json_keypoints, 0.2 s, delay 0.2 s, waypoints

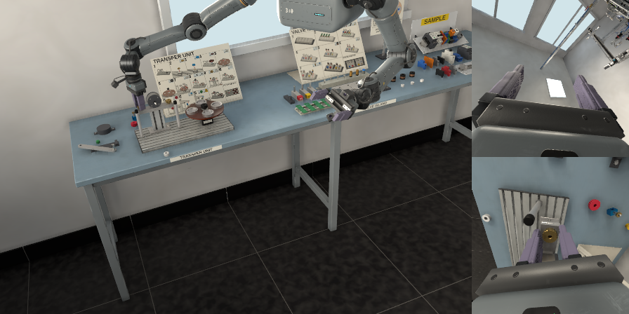R 472 -644 982, 0 0 -100, -21 -98 0, 33. L 423 290 1199, 96 -6 28, 18 90 -40, 94. Base. Camera 1555 944 1871, -61 -58 -55, -64 76 -9
{"right": {"points": [472.2, -644.2, 1101.6, 477.7, -617.9, 981.7, 466.5, -669.5, 981.5]}, "left": {"points": [307.9, 297.5, 1165.4, 433.0, 341.0, 1175.7, 412.8, 238.6, 1221.6]}, "base": [0.0, 0.0, 0.000]}

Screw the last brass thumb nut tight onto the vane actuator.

{"right": {"points": [472.4, -644.5, 1102.2, 473.8, -617.5, 982.3, 471.8, -670.2, 982.0]}, "left": {"points": [307.5, 297.8, 1165.1, 432.6, 341.3, 1175.4, 412.5, 238.9, 1221.3]}, "base": [0.2, -0.6, 0.000]}
